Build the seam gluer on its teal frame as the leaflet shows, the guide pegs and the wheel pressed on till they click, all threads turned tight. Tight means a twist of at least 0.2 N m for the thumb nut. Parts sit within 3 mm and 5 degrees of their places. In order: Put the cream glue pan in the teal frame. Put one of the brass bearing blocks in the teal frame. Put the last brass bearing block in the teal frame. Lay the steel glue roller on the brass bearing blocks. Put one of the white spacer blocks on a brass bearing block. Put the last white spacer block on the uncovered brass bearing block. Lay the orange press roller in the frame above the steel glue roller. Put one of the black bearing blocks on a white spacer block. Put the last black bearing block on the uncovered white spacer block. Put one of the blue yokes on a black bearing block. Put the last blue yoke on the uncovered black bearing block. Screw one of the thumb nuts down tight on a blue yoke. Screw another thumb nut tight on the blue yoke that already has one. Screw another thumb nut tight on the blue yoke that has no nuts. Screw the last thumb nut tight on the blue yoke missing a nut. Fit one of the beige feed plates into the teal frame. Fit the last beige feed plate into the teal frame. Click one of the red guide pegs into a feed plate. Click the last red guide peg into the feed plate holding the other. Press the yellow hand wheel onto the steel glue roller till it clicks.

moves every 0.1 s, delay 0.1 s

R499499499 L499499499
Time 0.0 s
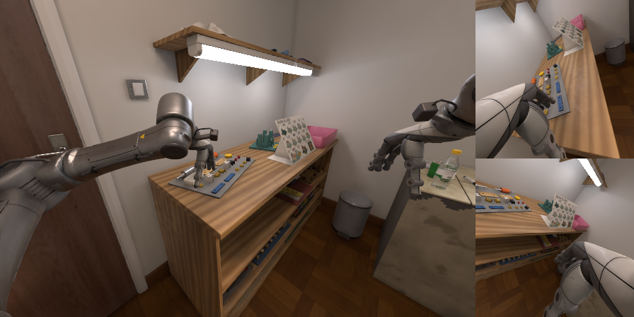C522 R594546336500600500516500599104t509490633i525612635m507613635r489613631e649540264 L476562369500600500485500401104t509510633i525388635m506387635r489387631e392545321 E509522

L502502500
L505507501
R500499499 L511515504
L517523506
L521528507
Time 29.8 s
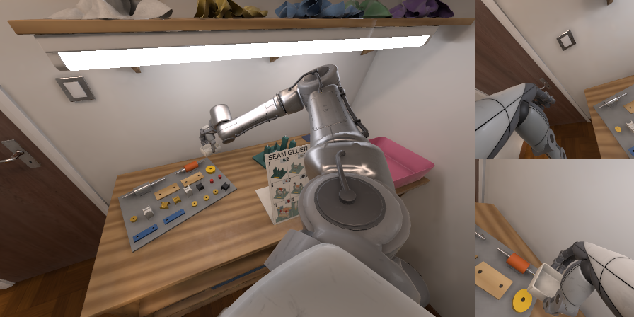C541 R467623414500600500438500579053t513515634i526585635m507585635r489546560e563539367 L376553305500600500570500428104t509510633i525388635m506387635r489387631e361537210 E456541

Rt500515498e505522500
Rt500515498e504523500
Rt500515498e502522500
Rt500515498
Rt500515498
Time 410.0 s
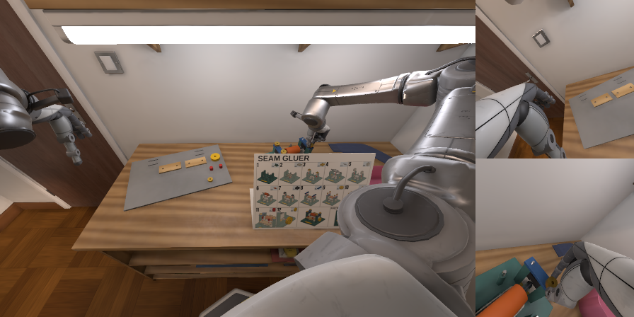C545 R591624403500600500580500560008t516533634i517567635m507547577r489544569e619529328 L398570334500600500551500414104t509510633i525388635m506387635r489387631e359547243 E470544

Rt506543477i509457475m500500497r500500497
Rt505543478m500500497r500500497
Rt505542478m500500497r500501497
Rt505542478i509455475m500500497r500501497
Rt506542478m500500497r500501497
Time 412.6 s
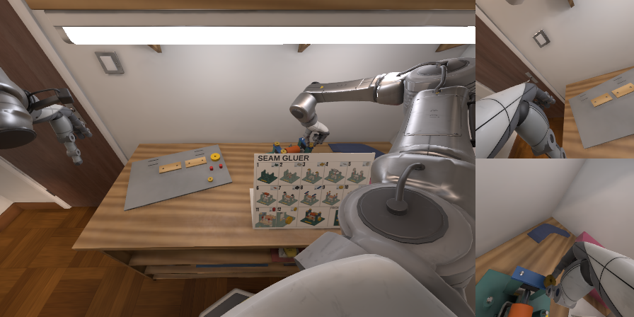C545 R591624402500600499600500509007t516535633i517567635m507548568r489546560e611534338 L398570335500600500551500414104t509510633i525388635m506387635r489387631e359547244 E470544

Rt505541479
Rt505541479
R500499499500500500500t505541479
Rt505541479
Rt505540479
Rt505540479
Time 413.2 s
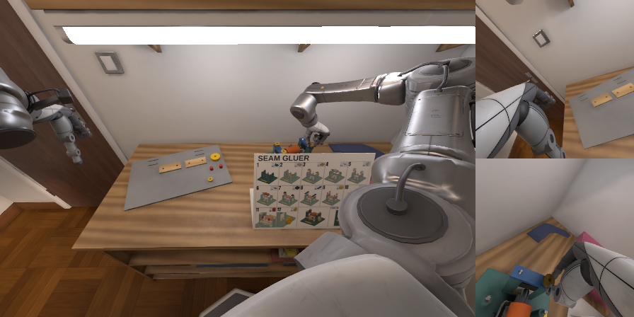C545 R592624401500600499600500509005t516536633i517566635m507548568r489546560e612534337 L398570335500600500551500414104t509510633i525388635m506387635r489387631e359547244 E470544

Rt504538481i508460478
Rt502520493i504479492
Rt500499500i500500501
Ri499501500
hold
Rt500501499i500500499
Rt500500499i500501499
Rt499496500i500505500m500500501r500499501
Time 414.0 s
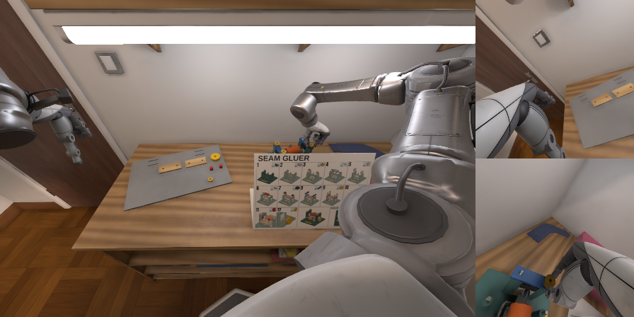C545 R592624401500600499600500509010t516533633i517569635m507548568r489546560e612534337 L398570335500600500551500414104t509510633i525388635m506387635r489387631e359547243 E470544

Rt499494500i500506500m500501504r500498505
Rt499494501i500505501m500500506r500499507
Rt500497501i500501501m500500506r500500507
Rt500500501m500500506r500499506
Rm500500503
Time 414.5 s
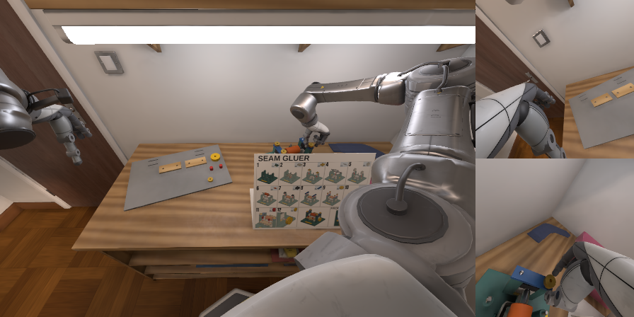C545 R592624401500600499600500509019t515527634i517575636m507548575r489545568e612534337 L398570334500600500551500414104t509510633i525388635m506387635r489387631e359547243 E470544

Rm500500502r500499503
R499498500501491500500m500500502
R499498503501477500500
R500498502501466500500
R500498500501462500500m500499501
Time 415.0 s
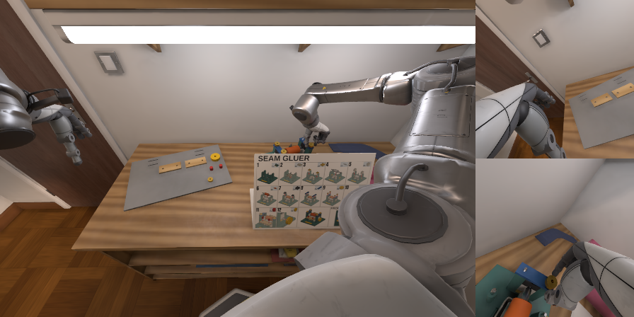C545 R591624402500600500593500536018t515528634i517574636m507548578r489544571e615532333 L398570334500600500551500414104t509510633i525388635m506387635r489387631e359547243 E470544

R500498498501471500500
R500498498500486501500m500499501
hold
R499499500
hold
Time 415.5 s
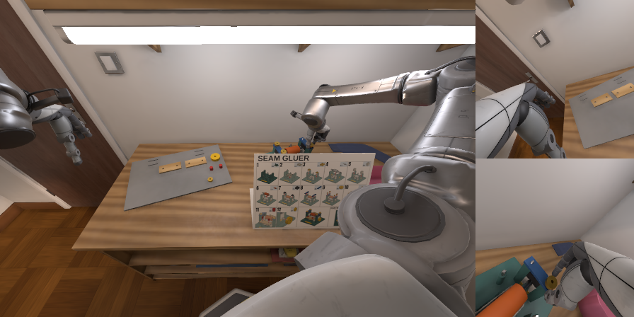C545 R591624402500600500581500559017t515528634i517574636m507547580r489544571e619529329 L398570335500600500551500414104t509510633i525388635m506387635r489387631e359547243 E470544

hold
Rt500501500i499499500
R499498499t501505500i500495500
R498499500t501506500i500494500
Rt501505500i500493500
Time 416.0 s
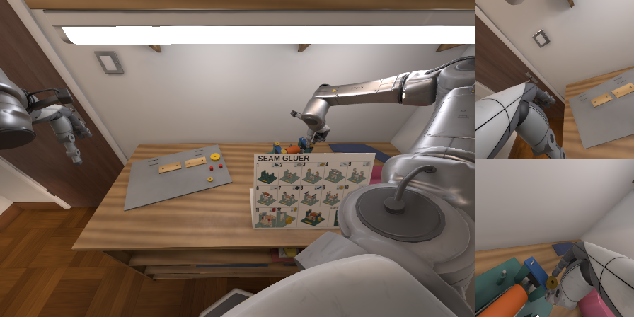C545 R591624403500600500581500559011t515531634i517571636m507547580r489544571e619529329 L398570335500600500551500414104t509510633i525388635m506387635r489387631e359547243 E470544

Rt501505500i500498500
R500498499t501508498i502490497
Rt503525490i505473489m500500498r500500497
Rt505540480i508459478m500500496
Rt506544476i508456475r500500497
R499498499t506544477m500500497r500500497
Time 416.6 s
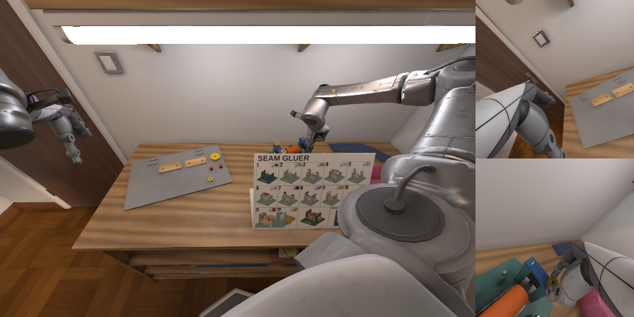C545 R591624403500600500581501559007t516534634i517568635m507547577r489544569e619529329 L398570335500600500551500414104t509510633i525388635m506387635r489387631e359547243 E470544

Rt506543477m500500497r500500497
Rt506543477m500500497r500500497
Rt506543477m500500497r500501497
Rt506543477m500500497r500501497
Rt506543477m500500497r500501497
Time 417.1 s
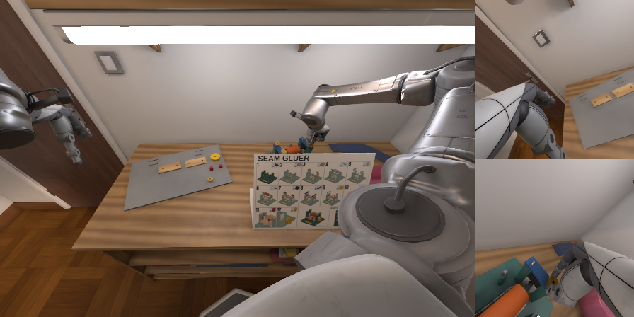C545 R591624403500600500581500559006t516535634i517568635m507547572r489545563e619529329 L398570335500600500551500414104t509510633i525388635m506387635r489387631e359547243 E470544

Rt506543477m500500497r500501497
R500498499501502500500t506543477m500501497
R500498499501510500500t506543477r500501499
R500498499500519500500t506543477r500501499
R500498500500524500500t506543477
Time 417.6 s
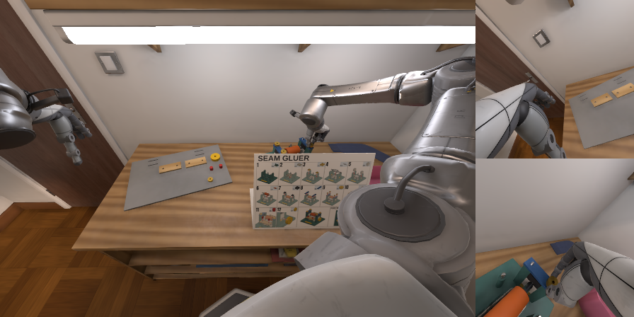C545 R591624403500600500588500548007t516535634i518568635m507548568r489546560e617531331 L398570335500600500551500414104t509510633i525388635m506387635r489387631e359547243 E470544

R499498500500524500500t506543477
R499498499500516499500t506543477
Rt506543477
R500498498500503500500t506543477
Rt506542477
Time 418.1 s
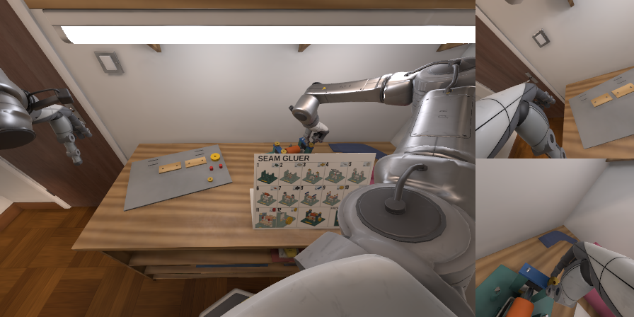C545 R591624403500600501596500528005t516537633i517568635m507548568r489546560e614533334 L398570334500600500550500414104t509510633i525388635m506387635r489387631e359547243 E470544

Rt505540479i509456475
R501498495499502500500t505540479
R501498495499511500500t505540479
R501498495500519500500t505540479
R501498495500516499500t505539479
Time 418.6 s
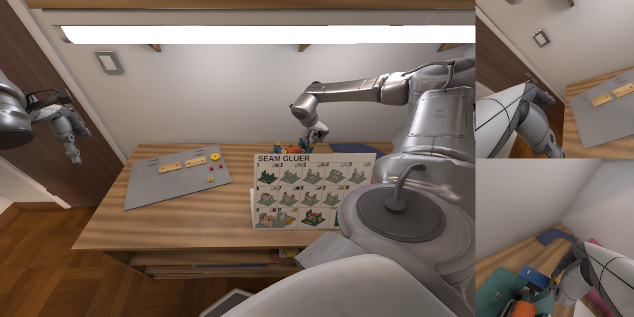C545 R591624403500600501599500514004t517538633i517568635m507548568r489546560e612534336 L398570334500600500551500414104t509510633i525388635m506387635r489387631e359547242 E470544

Rt505539479
Rt505539479
Rt505539479
R500498497500500500500t505539479
Rt505539479
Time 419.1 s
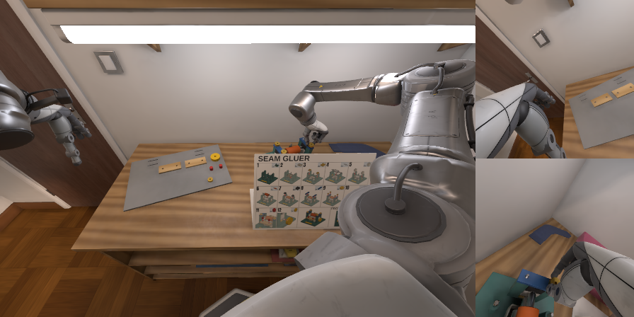C545 R591624404500600501600500508003t517538633i517567635m507548568r489546560e611535337 L398570334500600500551500414104t509510633i525388635m506387635r489387631e359547242 E470544

Rt505539479
Rt505538479
R500498498500500500500t505538479
Rt505538479
R500498497t505538480
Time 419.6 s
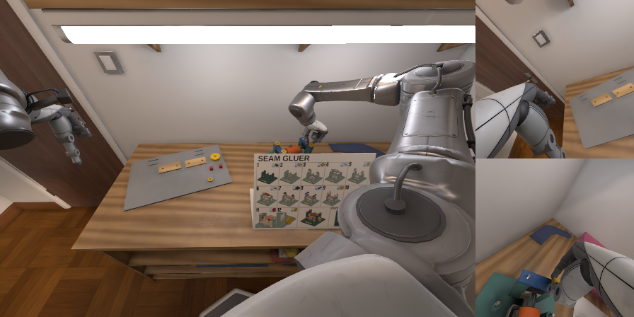C545 R591624405500600501600500509002t517539632i517566635m507548568r489546560e611535338 L398570334500600500551500414104t509510633i525388635m506387635r489387631e359547242 E470544

Rt504537480
Rt504535482i508459477
Rt501515494i503480492
Rt497483505i498512503m500500502r500499504
Rt496479505i498516503m500499508r500497507
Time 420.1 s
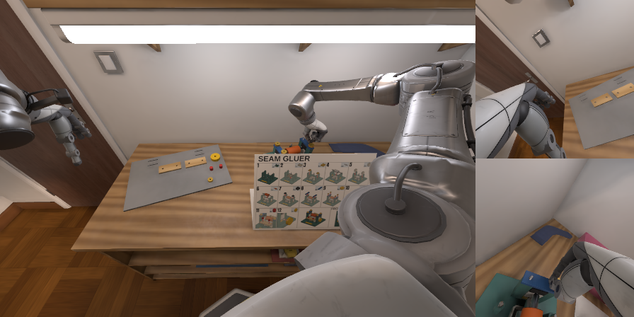C545 R591624405500600502600500508000t519551628i518557632m507548568r489546561e611535337 L398570334500600500550500414104t509510633i525388635m506387635r489387631e359547242 E470544

Rt495474505i498521504m499500506r500497507
Rt497481503i498522504m499500503r500499506
Rt499493501i498514501m500499504r500500504
Rt500500501i499501500m500498505r500500503
Ri500494499m500500505r500500502
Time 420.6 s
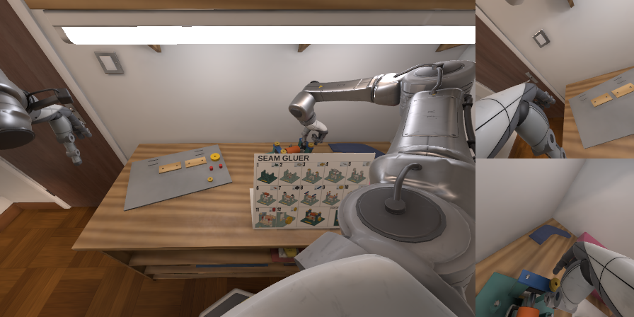C545 R591624405500600501600500508023t514525634i516582636m507546577r489543570e611535338 L398570334500600500551500414104t509510633i525388635m506387635r489387631e359547243 E470544

Rt500502500m500500502
Ri500496500m500501502
Rt500501500i500498500
R500498495500497500500
R501498491499492500500
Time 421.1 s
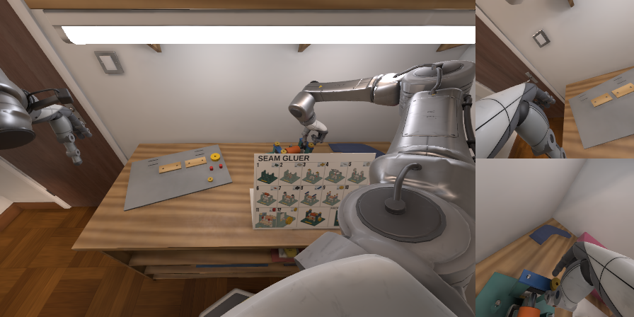C545 R591624404500600501600500510018t515527634i516575636m507547580r489544571e611535338 L398570334500600500551500414104t509510633i525388635m506387635r489387631e359547243 E470544

R502498490499489500500
R502498491500487500500
R501498494500483500500
R500498497500478500500
R500498498500481500500
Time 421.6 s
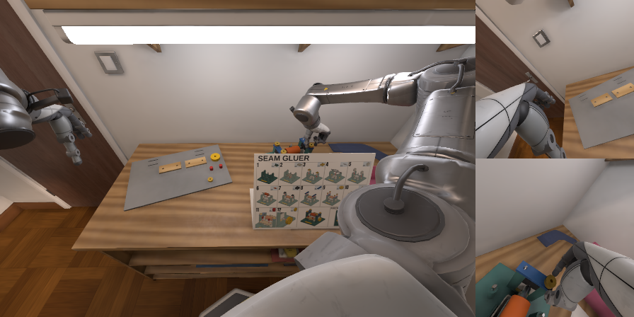C545 R591624401500600500593500537018t515527634i516575636m507547580r489544571e616532332 L398570334500600500551500414104t509510633i525388635m506387635r489387631e359547243 E470544

hold
R499499499
hold
hold
hold
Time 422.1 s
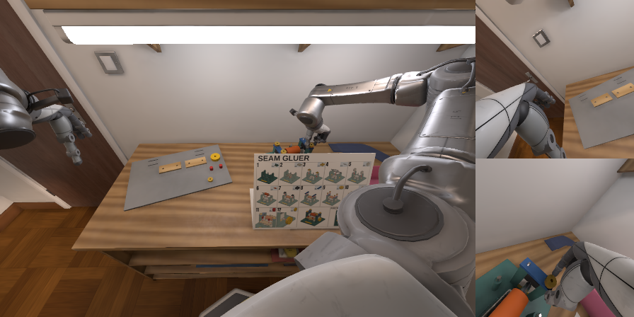C545 R591624401500600500590500544018t515527634i516575636m507547580r489544571e618531331 L398570334500600500551500414104t509510633i525388635m506387635r489387631e359547243 E470544

Ri500499500
Rt501503500i500496500
Rt501505500i500494500
Ri500494500
Rt501504500i500499500
Rt501504500
hold
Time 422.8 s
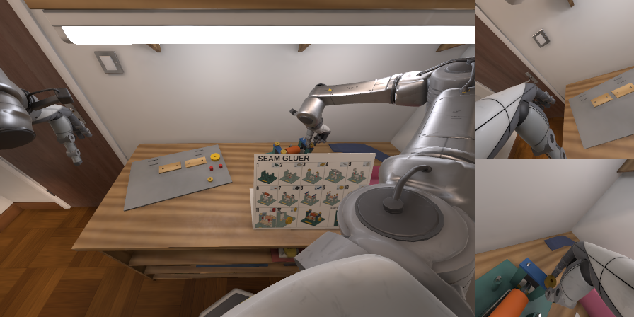C545 R591624401500600500590500544010t516534634i516572636m507547581r489544571e617531331 L398570334500600500551500414104t509510633i525388635m506387635r489387631e359547243 E470544

Rt501504500
Rt502509497i502486496m500500499r500500499
Rt505526489i505468487m500500496r500500497
Rt505541479i509454476
Rt506543476i508454474m500500496r500500497
R499498499t506543476i506455474m500500497r500500497
Rt506542476m500500497r500500497
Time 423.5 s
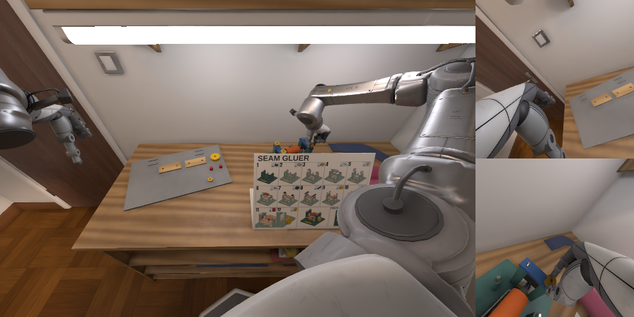C545 R591624401500600500590500544006t516536634i517569635m507547577r489544568e617531331 L398570335500600500551500414104t509510633i525388635m506387635r489387631e359547243 E470544

Rt506542477m500500497r500500497
R500498499500500500500t505541477m500500497r500501497
Rt505541477m500500497r500501497
Rt506541477m500500497r500501497
Rt506541477m500500497r500501498
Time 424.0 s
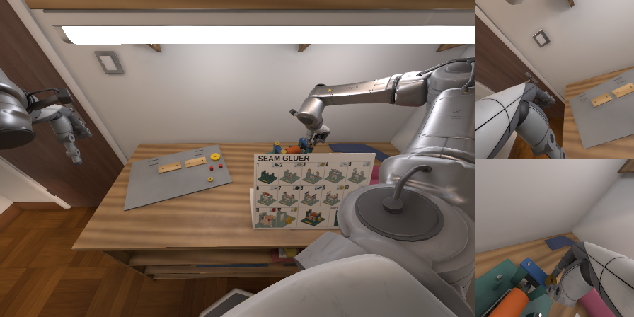C545 R591624401500600500589500545006t516537633i517570635m507547571r489545563e618531331 L398570334500600500551500414104t509510633i525388635m506387635r489387631e359547243 E470544

Rt506541477m500501497
R500498499500507500500t506541477r500502499
R500498499500518500500t506541477
R500498499500519500500t506542477
Rt506542477
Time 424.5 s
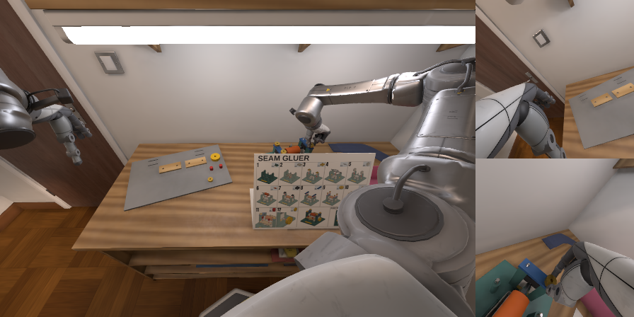C545 R591624401500600500594500535006t516536633i517570635m507548568r489547560e616532333 L398570335500600500551500414104t509510633i525388635m506387635r489387631e359547243 E470544

R500498501501503500500t505541477i509457476
Rt505541477
Rt505541477
R500499499500500500500t505541477
Rt505541477
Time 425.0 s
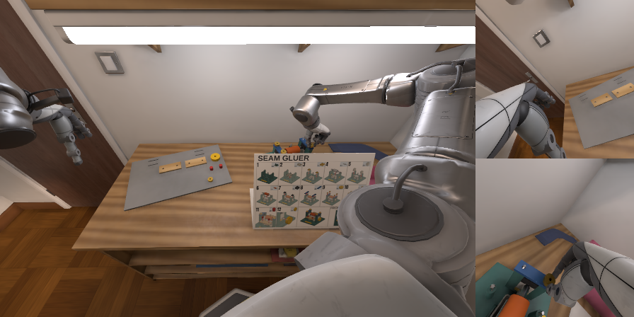C545 R591624400500600500597500526004t517538633i517568634m507548568r489547560e615533334 L398570335500600500551500414104t509510633i525388635m506387635r489387631e359547244 E470544

Rt505540478
Rt505539478
Rt505539478i509457476
Rt502523490i505474490
Rt500502499i500497499
Rt500499500i499501500
Ri497501500
Ri499501500
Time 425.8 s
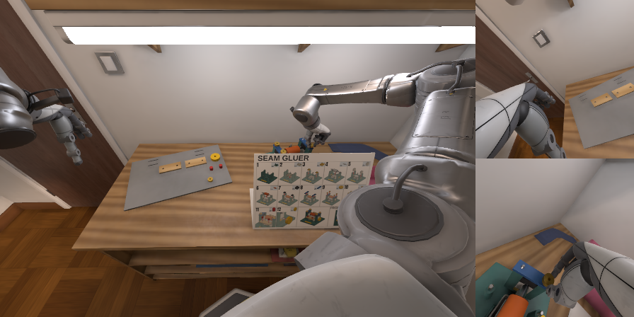C545 R591624400500600500597500525007t516536633i517569635m507548568r489547560e615533334 L398570335500600500551500414104t509510633i525388635m506387635r489387631e359547244 E470544

Rt500501499
Rt500498499i500503499
Ri500503499
Rt500498500i500503500
Rt500497501m500499502r500499502
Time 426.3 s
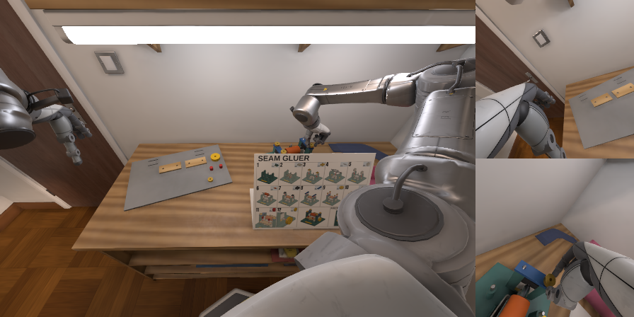C545 R591624400500600500597500526011t516534632i517573634m507548568r489547560e615533334 L398570335500600500551500414104t509510633i525388635m506387635r489387631e359547243 E470544

Rt499495502i500500501m500499506r500497506
Rm500498508r500497507
Rm500499508r500498507
Rt500499500m500500503r500499505
Rm500500502r500500503
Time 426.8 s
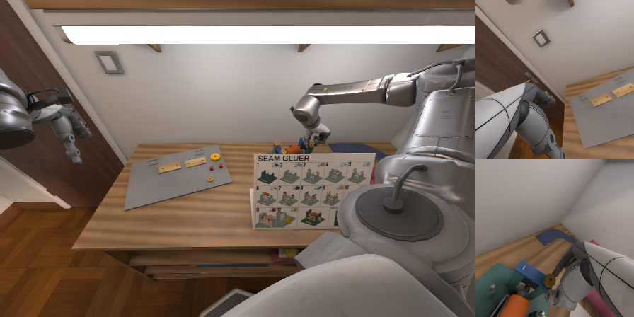C545 R591624400500600500597500526016t515528634i517574635m507546577r489543569e615533334 L398570334500600500551500414104t509510633i525388635m506387635r489387631e359547243 E470544

R499498500m500500502
R499498503r500500501
R499498504500497500500m500501502
R499499503500490500500
R499499501501485500500m499501501
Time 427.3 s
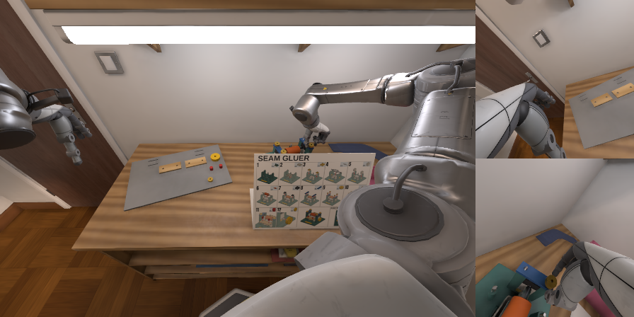C545 R591624402500600499596500529016t515528634i517574635m507546579r489543571e615533334 L398570334500600500551500414104t509510633i525388635m506387635r489387631e359547243 E470544

R500498499501483500500
R500498499500480500500
R500498499500474500500m500500501
R499499499501475501500
R500499498501486501500
